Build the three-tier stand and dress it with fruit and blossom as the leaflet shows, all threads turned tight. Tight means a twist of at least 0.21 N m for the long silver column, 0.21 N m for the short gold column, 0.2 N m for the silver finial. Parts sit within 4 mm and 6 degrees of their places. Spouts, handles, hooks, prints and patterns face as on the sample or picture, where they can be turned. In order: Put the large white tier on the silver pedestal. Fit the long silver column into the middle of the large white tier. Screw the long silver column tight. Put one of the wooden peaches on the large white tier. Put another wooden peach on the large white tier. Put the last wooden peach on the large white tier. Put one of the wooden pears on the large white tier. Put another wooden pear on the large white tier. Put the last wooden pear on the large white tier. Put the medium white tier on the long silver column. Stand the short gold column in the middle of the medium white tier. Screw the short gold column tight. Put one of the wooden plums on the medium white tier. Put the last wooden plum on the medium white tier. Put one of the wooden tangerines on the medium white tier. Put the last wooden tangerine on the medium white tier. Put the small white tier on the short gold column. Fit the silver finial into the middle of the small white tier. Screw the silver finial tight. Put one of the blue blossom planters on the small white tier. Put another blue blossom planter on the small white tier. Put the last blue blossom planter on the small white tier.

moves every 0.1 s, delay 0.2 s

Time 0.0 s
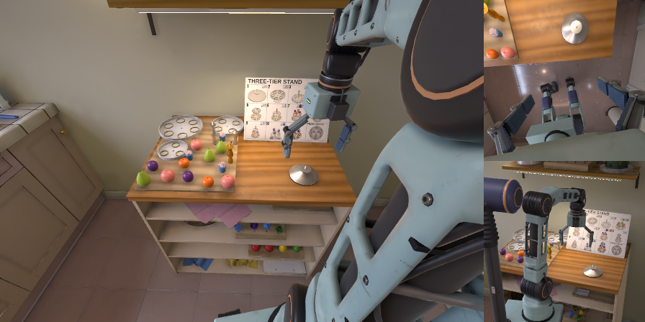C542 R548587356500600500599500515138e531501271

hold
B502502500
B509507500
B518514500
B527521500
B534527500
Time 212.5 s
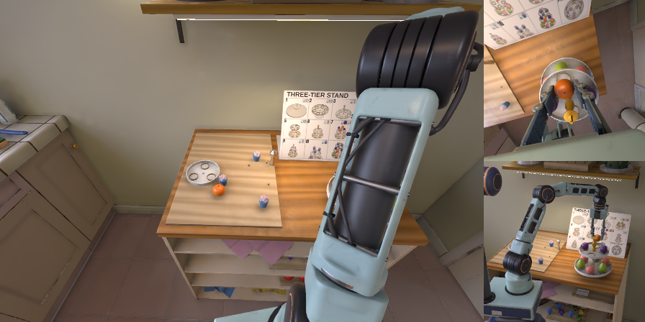C542 R608597376500600501600500491043e548518312

R500503500
R499507501e497502503
R499514502e497503505
R499518502
R499519501
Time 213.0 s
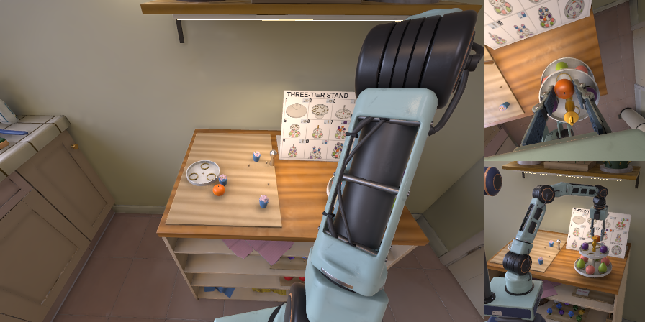C542 R607598376500600501600500491043e548518312

R500516501
R500511501
R500506500
hold
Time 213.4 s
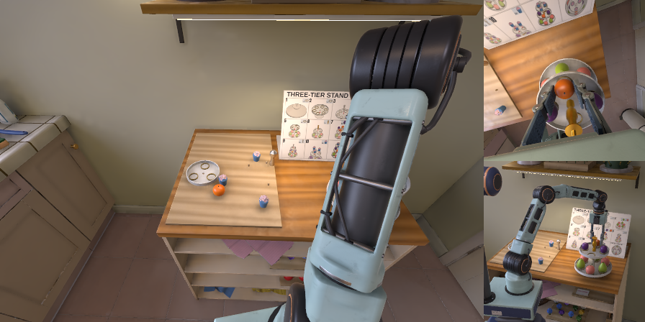C542 R607606377500600500600500491043e548520314

hold
R500501500500500500500
hold
R500501500500500500512
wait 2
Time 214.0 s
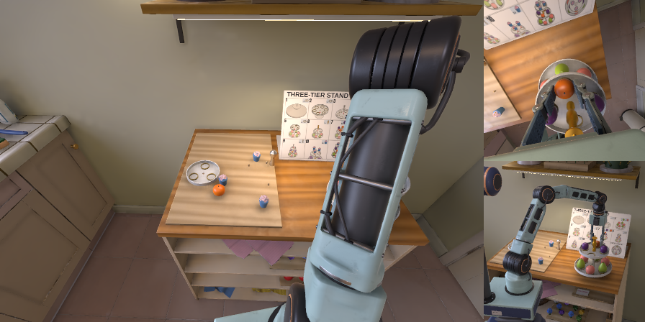C542 R607607377500600501600500491043e548519314

hold
hold
hold
hold
hold
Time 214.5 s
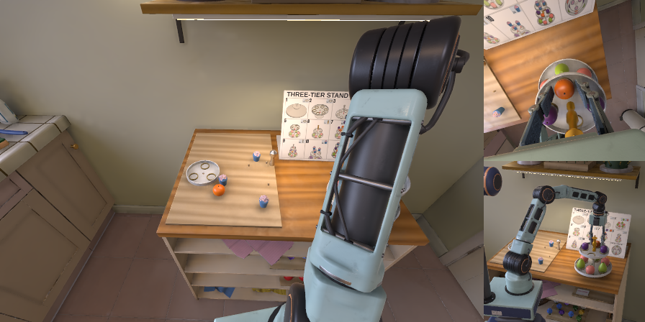C542 R607607377500600501600500491055e548520314

R500496500
R500491500
R500485500
R499481500
R492480499
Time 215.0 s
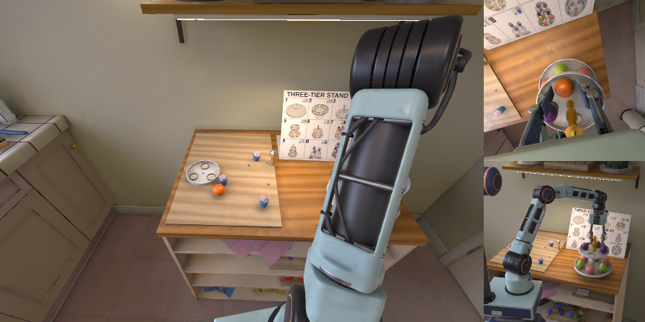C542 R607605377500600501600500492055e548519314

R483482499
R469488498
R456493498500499500500
R448500498500498500500
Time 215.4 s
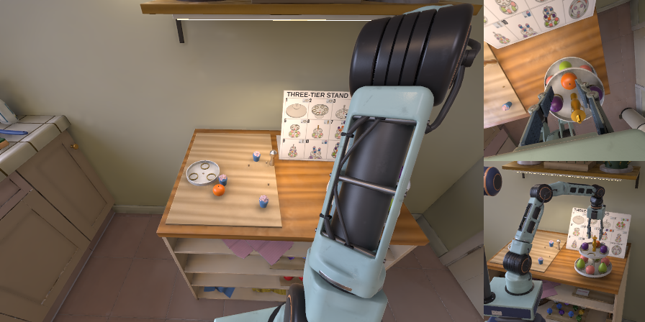C542 R604597377500600501600500492055e545517311

R446505498500497500500
R446509499499496500500
R446511499499495501500
R447513499500495501500
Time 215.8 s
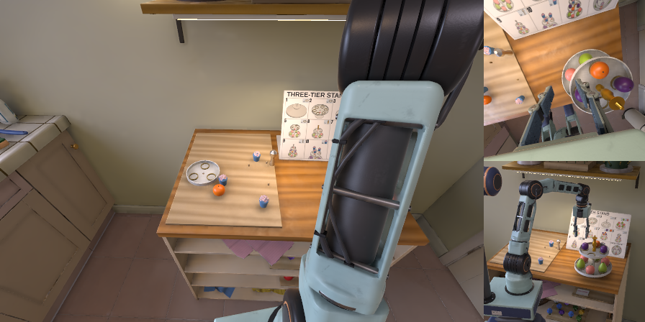C542 R580597376501600501600500495055e536510302

R446514499500495501504
R445513499500494500500
R447514500500494500500
R446514500500495501500
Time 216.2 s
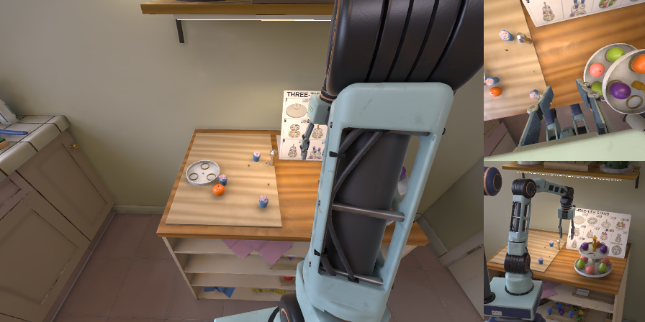C542 R556603375500600501600500502059e530507296

R447515499500495501500
R447515499500495500500
R448515499500495500500
R446517500500494501500
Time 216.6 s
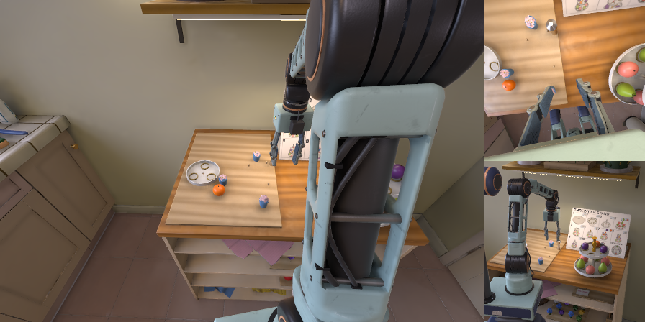C542 R533609375500600501599499511059e525507293

R447517499500494501500
R448517499500495501500e481506507
R448517499500496501500
R447518500500496500500
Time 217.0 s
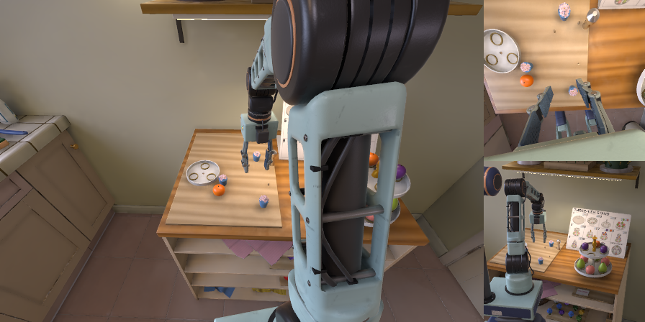C542 R510616375500600501598499519059e519508295

R449519499500497500500
R455521500500498501500
R464522500
R478518500
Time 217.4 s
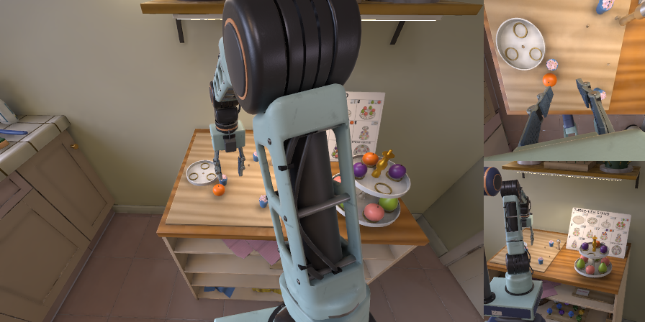C542 R488624374501600500597499524059e509511299

R490514499
R497508499
hold
hold
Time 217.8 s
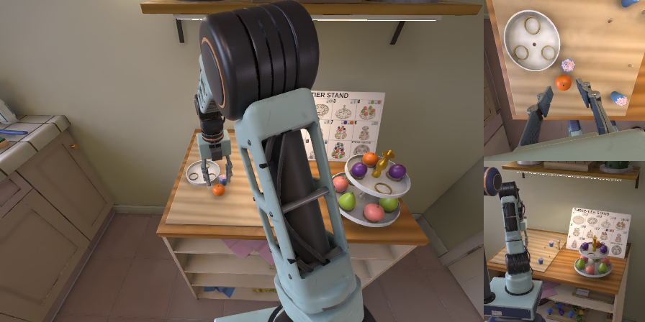C542 R479632374500600500597500524059e504515304

hold
R501503500
R501508500
R500514500
R499519500
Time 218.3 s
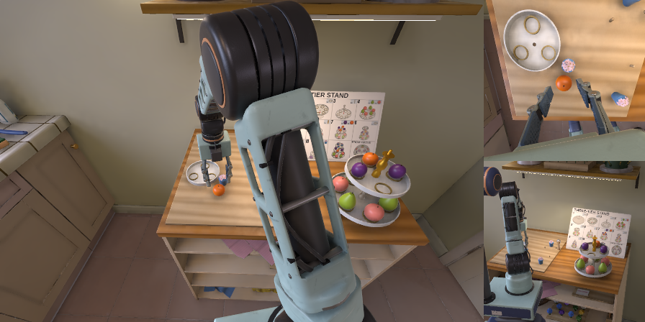C542 R479632374500600501597500524059e504515304

R500520499
R500517499
R500511499
R499506500
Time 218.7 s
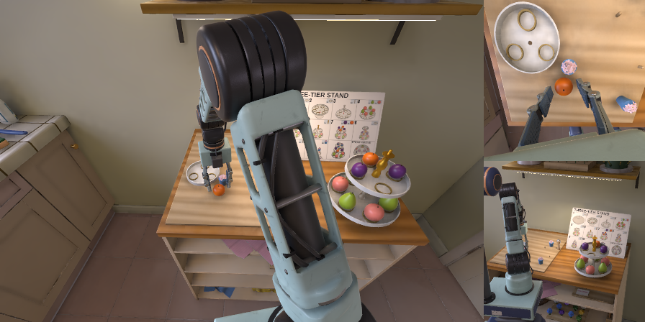C542 R479640374500600500597500524059e502518307

R500502500
hold
R500500500500500500477
hold
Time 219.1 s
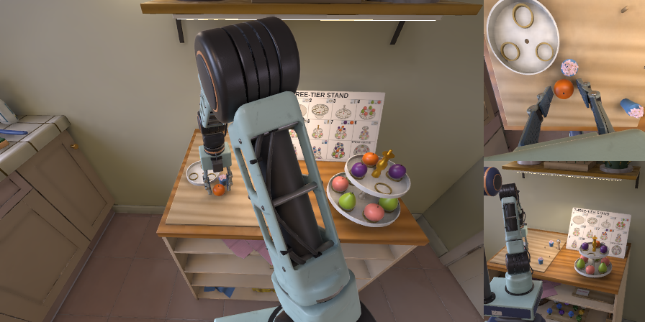C542 R479643374500600500597500524059e501519308

hold
hold
hold
hold
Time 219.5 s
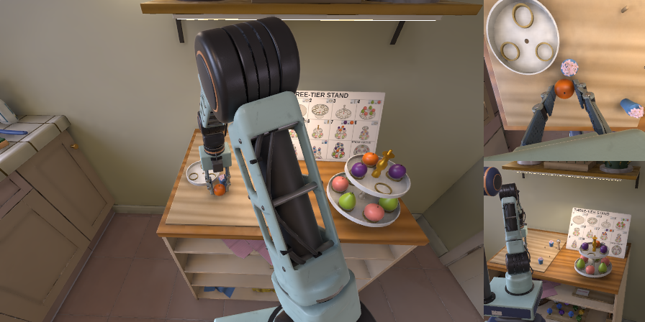C542 R479643374500600500597500524043e501519308

R500500500500500500491
hold
hold
hold
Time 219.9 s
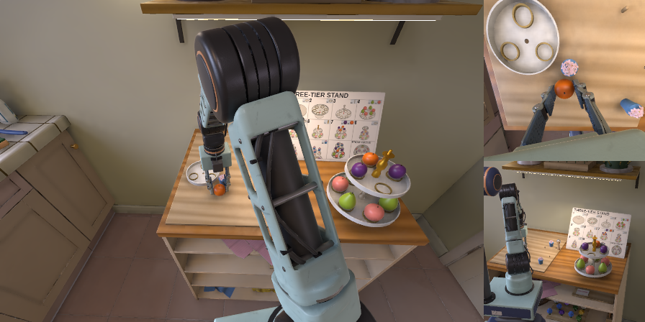C542 R479643374500600500597500524043e501519308

hold
R500496500
R500491500
R500484500
R502480500
R508479498
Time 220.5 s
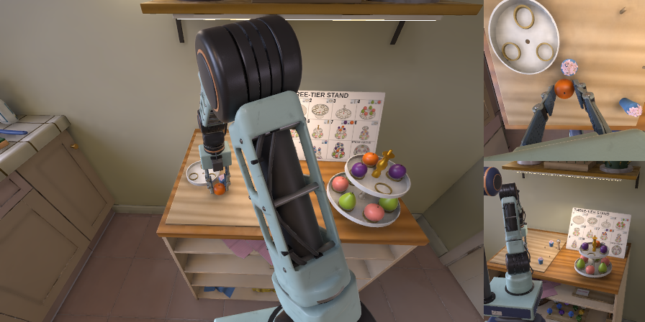C542 R479641374500600500597500524042e502518307

R517480496
R530480493
R542480491500501500500
R550480490500502500500
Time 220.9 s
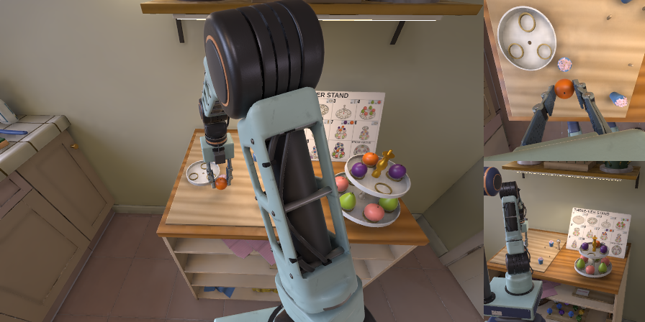C542 R483633373500600501597500524042e506514303

R551481489499503500500
R552481489499504499500
R552482489499504499500
R551482489500504499500
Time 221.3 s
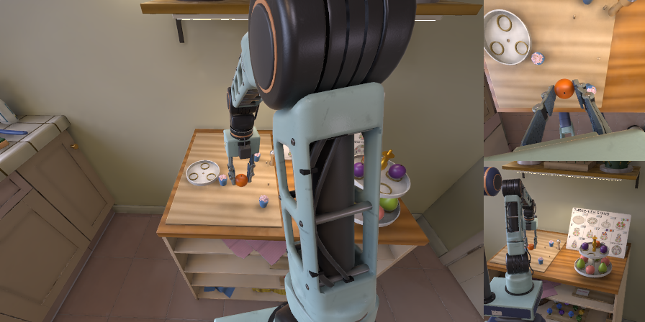C542 R500625369499600501597501522042e516508294

R552482489500504500500
R553482489499504500500
R553482489499505499500
R552483490500505499500
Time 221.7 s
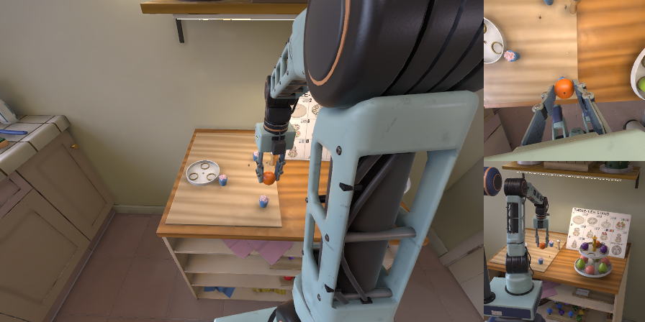C542 R525616364499600501599501516042e524504286

R552483489500504499500
R552483489499504499500
R552484489499504499500
R553484489500505500500
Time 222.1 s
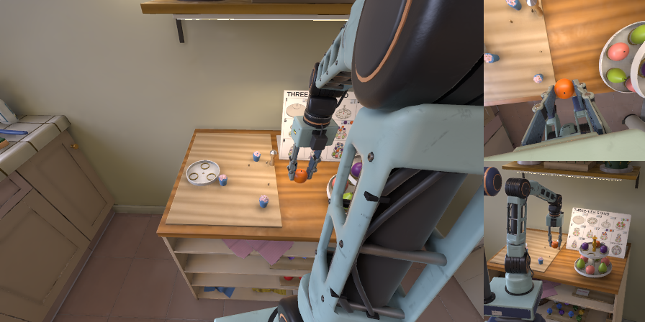C542 R548608359499600501600501509042e530503280

R552485489500505500500
R552485490500504499500
R554485490500504499500
R553485489500503499500
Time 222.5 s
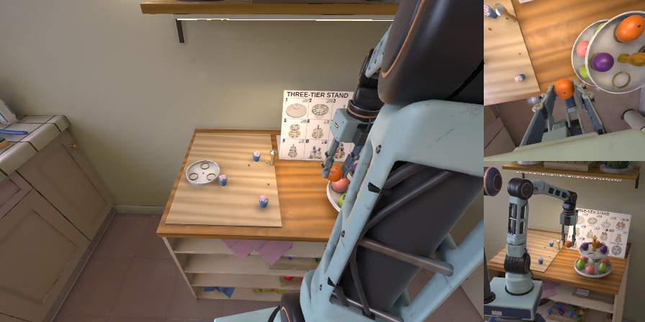C542 R568602355499600501600501503042e533503280

R552487490499502499500
R545492492
R537499493500501500500e508506518
R522505495
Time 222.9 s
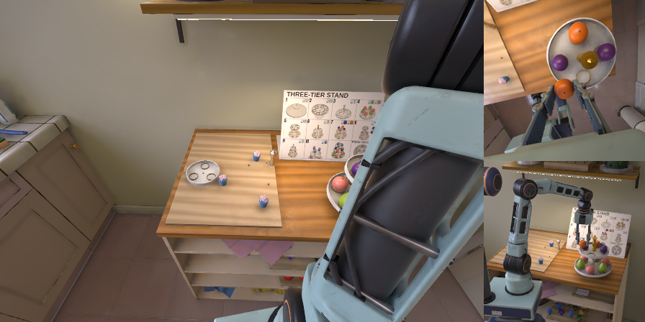C542 R594595350499600501600501498042e537504286

R510508498
R503506500
R500503501500500499500
hold
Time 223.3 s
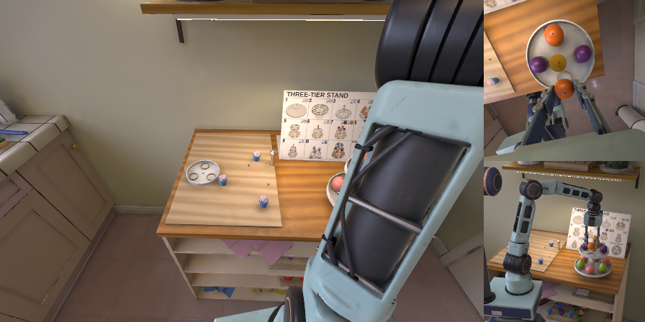C542 R605596347499600501600501497042e540507292

hold
R501503500
R501507501
R501513501
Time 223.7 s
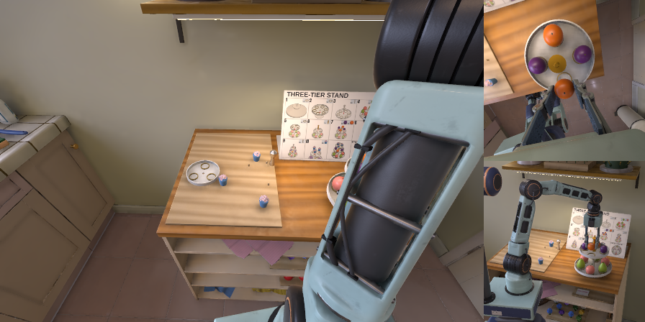C542 R605597347500600500600500497042e540507292

R501517501
R501517501
R500515500
R500510500
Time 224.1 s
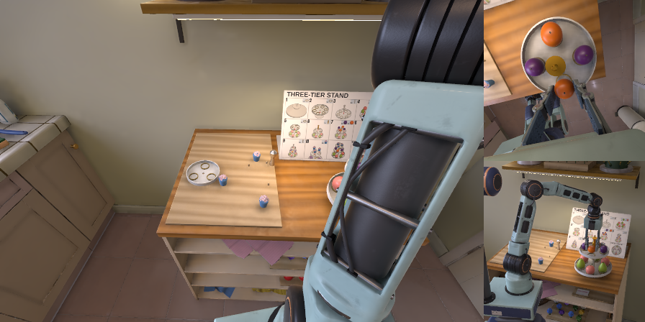C542 R605601348500600500600500497042e541507294

R500505500
R500502500
hold
hold
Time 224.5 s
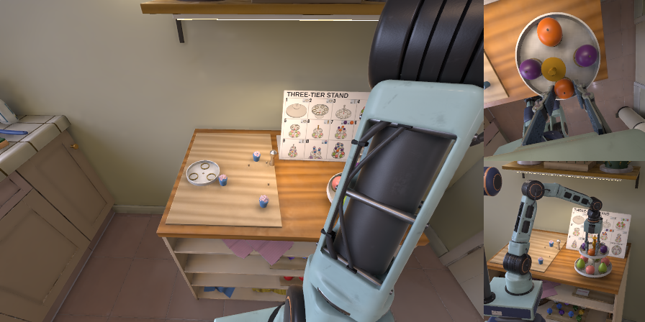C542 R606607348500600500600500497042e541508296

R500500500500500500512
hold
hold
hold
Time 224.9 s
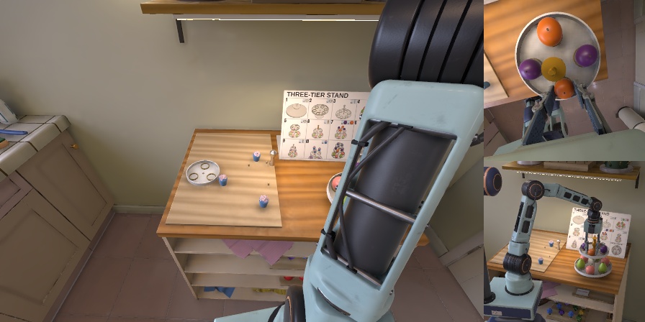C542 R605607348500600501600500497044e541508295

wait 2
R500496500
R500492500
R500485500
R499481500
